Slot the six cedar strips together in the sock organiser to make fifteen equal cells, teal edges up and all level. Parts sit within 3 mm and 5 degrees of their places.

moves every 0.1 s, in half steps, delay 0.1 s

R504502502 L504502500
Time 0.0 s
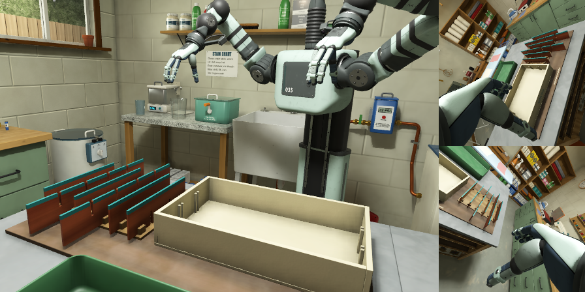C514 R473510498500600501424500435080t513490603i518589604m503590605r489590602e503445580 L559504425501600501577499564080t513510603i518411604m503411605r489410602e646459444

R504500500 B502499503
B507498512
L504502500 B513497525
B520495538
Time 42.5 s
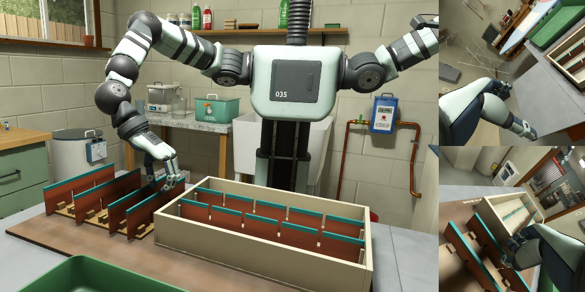C514 R471561403500600500596500471019t513523605i517556605m503555606r490556602e450476469 L614504389500600501517499598080t513510603i518411604m503411605r489410602e666458458

R501526502501500502500
R501514502
hold
hold
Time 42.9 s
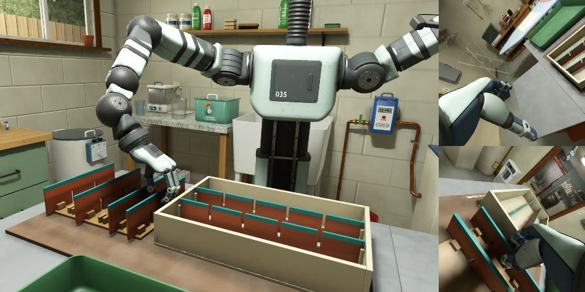C514 R471566403500600501596501471019t513523605i517556605m503555606r490556602e450478467 L614504389500600501517499598080t513510603i518411604m503411605r489410602e666458458

Rt500503500i500498500m500498500r500498500
Rt500507500i500494500m500494500r500494500
hold
Rt500506500i500494500m500494500r500494500
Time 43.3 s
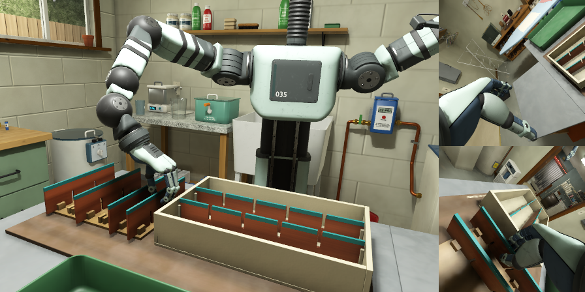C514 R471566403500600501596501471013t513527605i517553606m503552606r490552603e450478467 L614504389500600501517499598080t513510603i518411604m503411605r489410602e666458458

Rt500506500i500494500m500494500r500494500
Rt500506500i500494500m500494500r500494500
Rt500506500i500494500m500494500r500494499
Rt500504499i500497499m500499499r500494499
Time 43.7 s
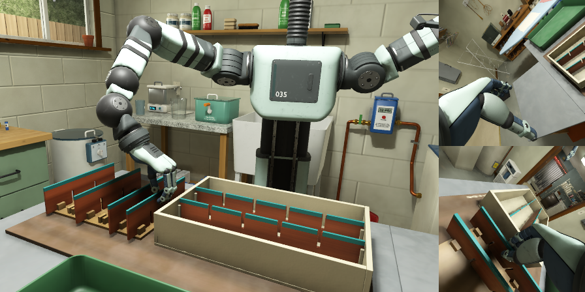C514 R471566403500600501596501471001t513532605i517547606m503545606r490545603e450478467 L614504389500600501517499598080t513510603i518411604m503411605r489410602e666458458

Rt500505497i500497498
Ri500497497
Ri500499498r499500500
hold
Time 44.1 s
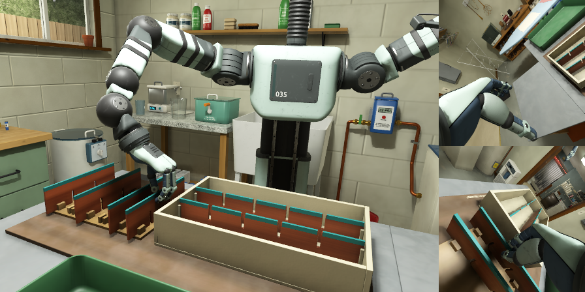C514 R471566403500600501596501471001t513531605i517545606m503545605r490541602e450478467 L614504389500600501517499598080t513510603i518411604m503411605r489410602e666458458

hold
hold
Rt500504499r501498499
R503498501
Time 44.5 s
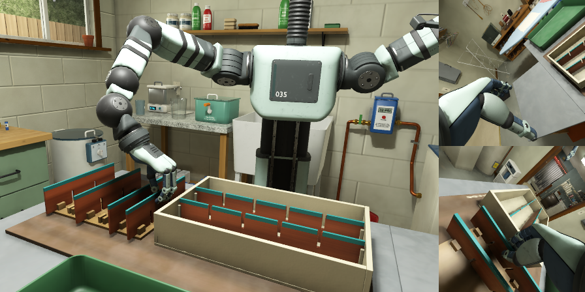C514 R471566403500600501596501471001t513533604i517547605m503545605r489543602e450478467 L614504389500600501517499598080t513510603i518411604m503411605r489410602e666458458

hold
R503498501
hold
hold
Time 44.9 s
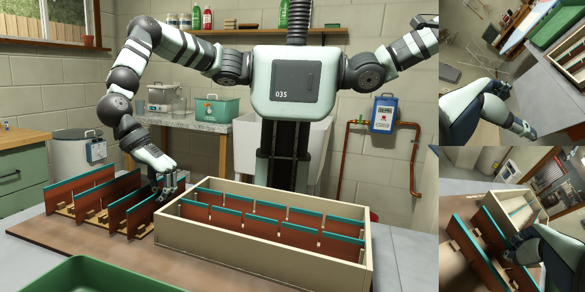C514 R471566403500600501596501471001t513532604i517547605m503545605r489542602e450478467 L614504389500600501517499598080t513510603i518411604m503411605r489410602e666458458

hold
R501486502
R501476502e497496506
R501466502
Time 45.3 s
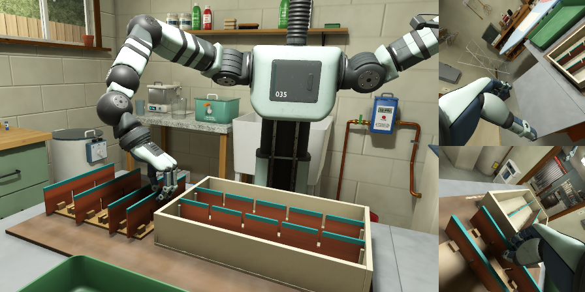C514 R471564403499600501596501471001t513532604i517547605m503545605r489542602e450478467 L614504389500600501517499598080t513510603i518411604m503411605r489410602e666458458

R500460504
R500446504
R499436503
R501438502
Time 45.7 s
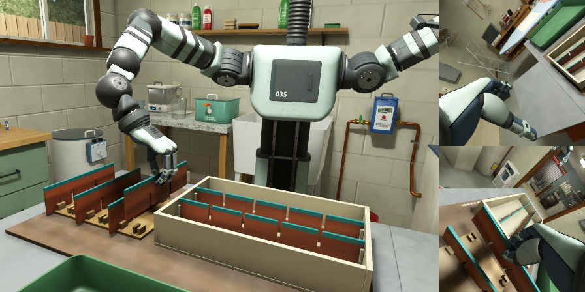C514 R471555403500600500596501471001t513532604i517547605m503545605r489542602e450474470 L614504389500600501517499598080t513510603i518411604m503411605r489410602e666457458

R501448502
R501470502
hold
hold
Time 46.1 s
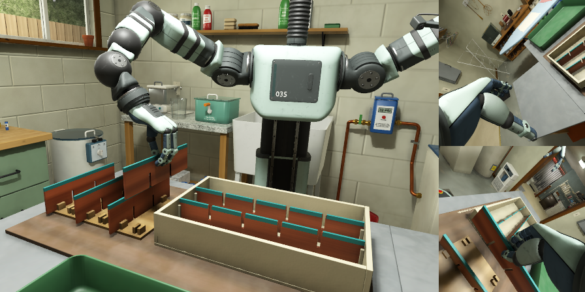C514 R471546403499600501596501471001t513532604i517547605m503545605r489542602e451468472 L614504389500600501517499598080t513510603i518411604m503411605r489410602e666457458

hold
hold
R520494496
R543488488500498500500
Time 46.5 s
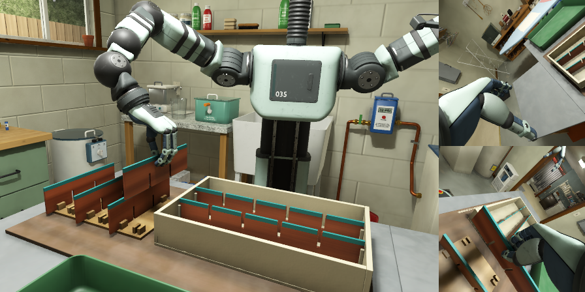C514 R472546402500600501596501471001t513532604i517547605m503545605r489542602e451468472 L613504389500600501517499598080t513510603i518411604m503411605r489410602e666457458

R568484479
R587486471
R595490466502498499500
R600494466
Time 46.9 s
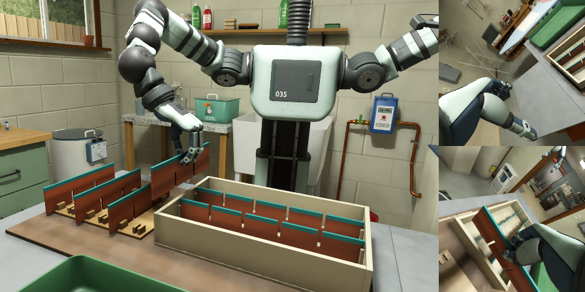C514 R487543397499600501596501472001t513532604i517547605m503545605r489542602e455467467 L614504389500600501517499598080t513510603i518411604m503411605r489410602e666457458

R600498466
R600500466e545514450
R600500466500498500500e551518447
R597500465502498499500
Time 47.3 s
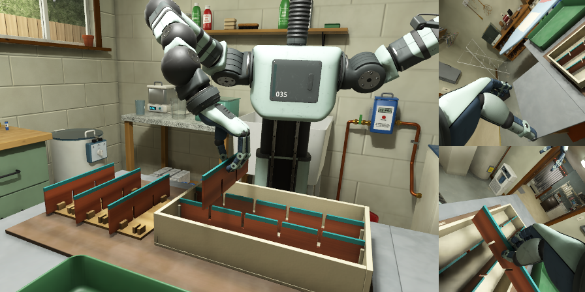C514 R509543388500600502596501473001t513532604i517547605m503545605r489542602e464468457 L614504389500600501517499598080t513510603i518411604m503411605r489410602e666458458

R600500466
R598500467499498498500
R596500468499498498500
R588504470
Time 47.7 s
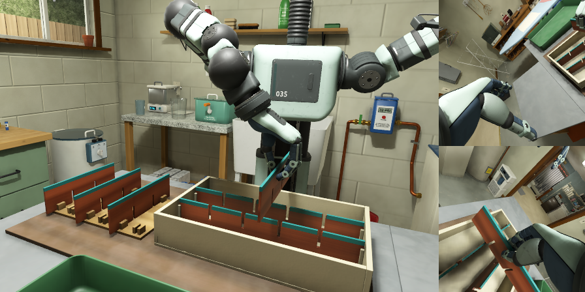C514 R530544380500600503597501475001t513532604i517547605m503545605r489542602e478471447 L614504389500600501517499598080t513510603i518411604m503411605r489410602e666457458

R572510477500500500500
R554516482
R536518487
R527518492499498498500
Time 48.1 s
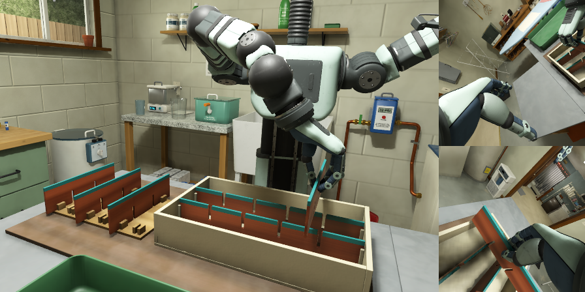C514 R546547374500600504597501475001t513532604i517547605m503545605r489542602e493477439 L614504389500600501517499598080t513510603i518411604m503411605r489410602e666457458

R514508497
R503502501500500500500
hold
hold
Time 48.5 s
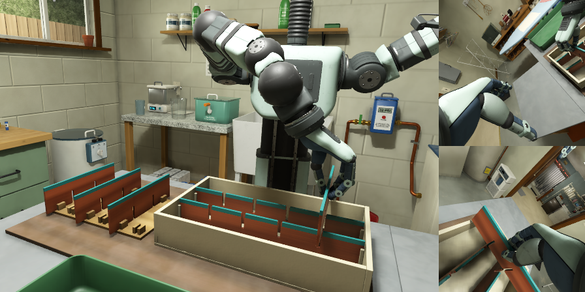C514 R548548373500600504597501476001t513532604i517547605m503545605r489542602e495478438 L614504389500600501517499598080t513510603i518411604m503411605r489410602e666457458

hold
hold
R496498505
hold
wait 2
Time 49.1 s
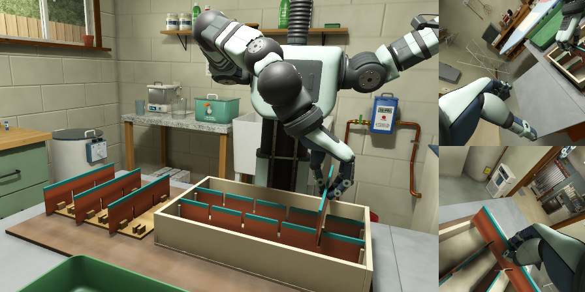C514 R547548374500600504597501476001t513532604i517547605m503545605r489542602e495478438 L614504389500600501517499598080t513510603i518411604m503411605r489410602e666457458

R496504502
R496508502
R499510503
R498510501
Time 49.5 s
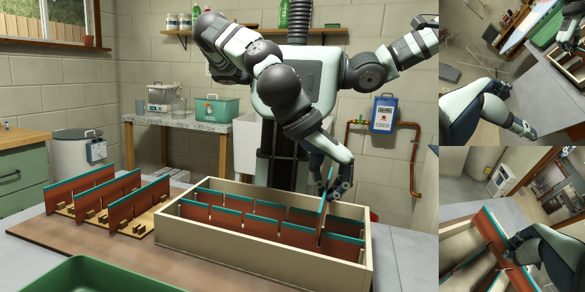C514 R547550373500600504597501476001t513532604i517547605m503545605r489542602e495479438 L614504389500600501517499598080t513510603i518411604m503411605r489410602e666457458

R496510502
R496506502498500501500
R496506502496500502500
R500506504495498503500
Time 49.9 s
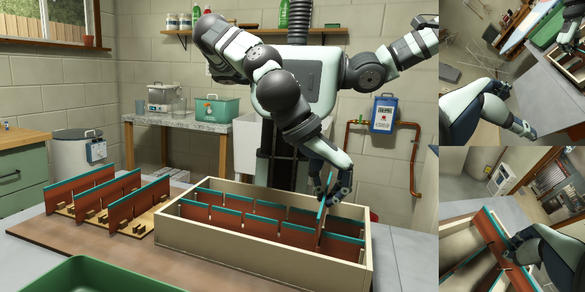C514 R547552373500600503597501476001t513532604i517547605m503545605r489542602e495480438 L614504389500600501517499598080t513510603i518411604m503411605r489410602e666457458

R501504506495500503500
R501502506496500502500
R498502505
hold
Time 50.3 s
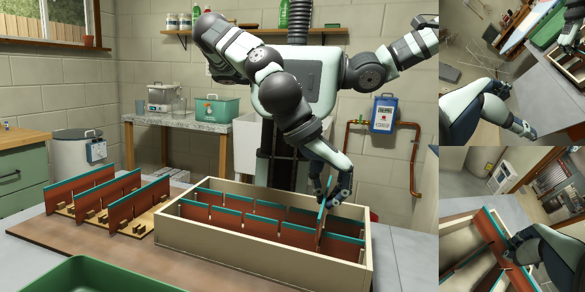C514 R547553373498600500597502476001t513532604i517547605m503545605r489542602e495479438 L614504389500600501517499598080t513510603i518411604m503411605r489410602e666457458

hold
hold
R499508503
R499518503
R499522503
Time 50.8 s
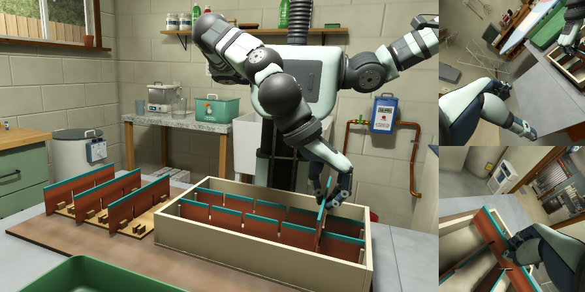C514 R547555374498600500597502476001t513532604i517547605m503545605r489542602e495480438 L614504389500600501517499598080t513510603i518411604m503411605r489410602e666457458

R498520501
R498522501
R497524504
R497526504
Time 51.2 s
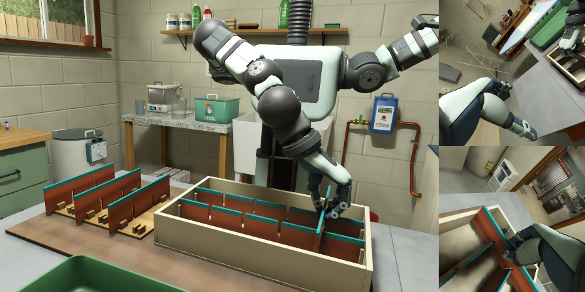C514 R547559373498600500597502476001t513532604i517547605m503545605r489542602e495483437 L614504389500600501517499598080t513510603i518411604m503411605r489410602e666457458

R499526503
R499526503
R496522502
R497512504
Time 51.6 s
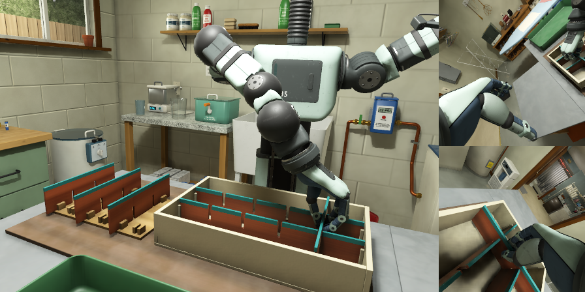C514 R547566373498600500597502476001t513532604i517547605m503545605r489542602e496487436 L614504389500600501517499598080t513510603i518411604m503411605r489410602e666457458

R499502503
hold
hold
Rt500503500
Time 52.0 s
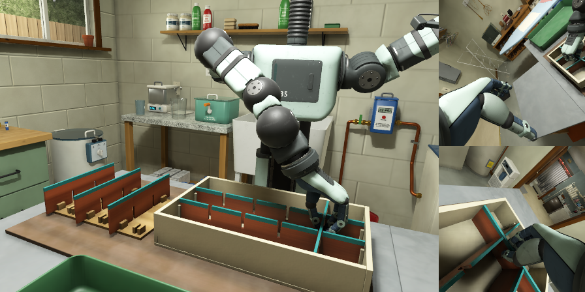C514 R547567373498600500597502476001t513532604i517547605m503545605r489542602e496488436 L614504389500600501517499598080t513510603i518411604m503411605r489410602e666457458

Rt500501500i500499500r500499500
Rt500499500i500501500r500501500
Rm500501500
Rt500499499i500501500m500502500r500502500
Ri500502500r500502500
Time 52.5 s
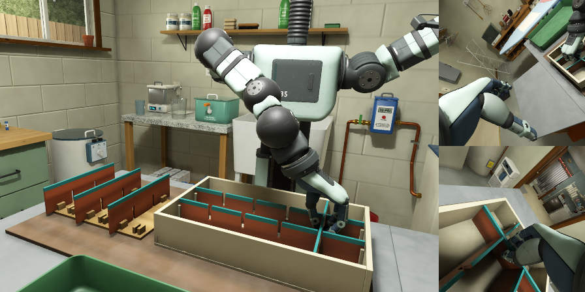C514 R547567373498600500597502476002t513531605i517548605m503545605r489542602e496488436 L614504389500600501517499598080t513510603i518411604m503411605r489410602e666457458

Rt500497500i500503500m500504500r500504500
Rt500496500i500504500m500505500r500504500
Rm500505500r500507500
Rt500497500r500507500
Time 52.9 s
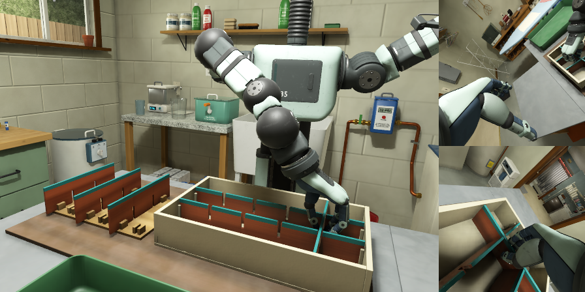C514 R547567373498600500597502476008t513529604i518550605m503549605r489546602e496488436 L614504389500600501517499598080t513510603i518411604m503411605r489410602e666457458

hold
hold
hold
R497478504t500498500i500502500m500502500r500502500
